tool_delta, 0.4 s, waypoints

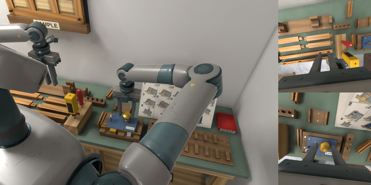R -30 702 670, 0 100 0, 98 0 -22, 56. L -411 574 751, 0 100 -1, 98 0 -21, 24. Base. Camera 805, 3 64 77, 100 -5 0

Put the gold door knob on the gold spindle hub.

R495500443 L500500500 B500500500
